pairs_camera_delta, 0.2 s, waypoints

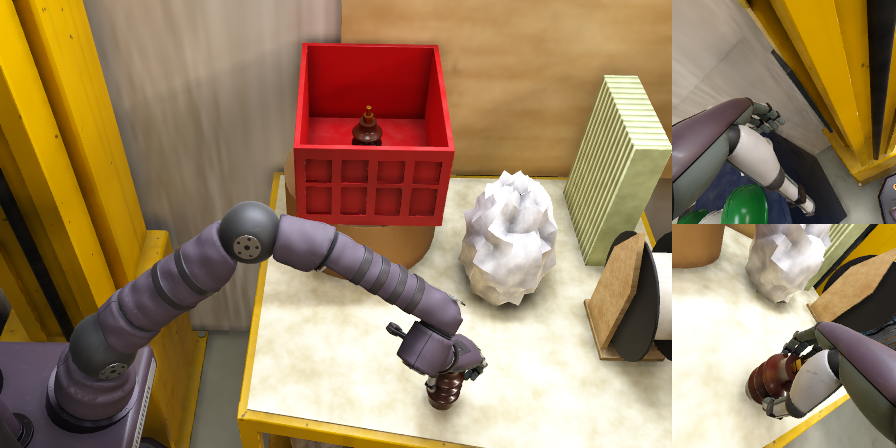R 220 305 1393, -1 68 73, 76 -47 45, 61, tips 15 4 140, 22 79 141, 4 80 141, -13 73 136, -27 74 121. L -883 -232 1137, -1 68 73, -1 73 -68, 114, tips 15 24 137, 21 -109 141, 4 -109 141, -13 -110 136, -28 -111 118. Camera 2116, 1 -68 -73

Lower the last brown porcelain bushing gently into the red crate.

R: position x=-3 y=-55 z=-37 rotation rx=+0.1 ry=+0.0 rz=+0.0 grip=-15 thumb thumb_x=+2 thumb_y=+43 thumb_z=-9 index index_x=-2 index_y=-28 index_z=-7 middle middle_x=+1 middle_y=-17 middle_z=-4 ring ring_x=+0 ring_y=-6 ring_z=-2 little little_x=+0 little_y=+0 little_z=+0 | L: position x=-1 y=+0 z=+0 rotation rx=+0.0 ry=+0.1 rz=+0.0
